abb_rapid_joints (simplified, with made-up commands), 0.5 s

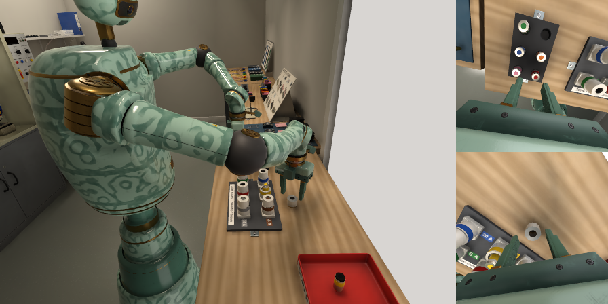R joints 75 22 -90 70 103 -92 -146, 533 -138 53, -1 0 -100, 67 -74 0, 54. L joints 101 34 -122 109 -113 73 -139, 418 160 106, 0 0 -100, -21 -98 0, 38. Torso joints 403. Base. Camera 234 -763 563, 13 88 -46, 98 -18 -6
T_ROB_R: MoveAbsJ [74.7,22.0,-89.8,69.6,102.9,-92.4,-145.6], v10, fine, tool0;
T_ROB_R: g_MoveTo 53.6;
T_ROB_L: MoveAbsJ [101.3,34.0,-121.6,108.5,-113.3,72.7,-138.7], v10, fine, tool0;
T_ROB_L: g_MoveTo 38.4;
Set_torso [402.7];
Set_base [0.0,0.0,0.0];

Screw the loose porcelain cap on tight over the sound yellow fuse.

T_ROB_R: MoveAbsJ [74.5,22.2,-89.7,69.6,102.4,-91.8,-146.0], v10, fine, tool0;
T_ROB_L: MoveAbsJ [101.3,33.9,-121.6,108.5,-113.3,72.7,-138.7], v10, fine, tool0;
Set_base [0.2,0.0,0.0];
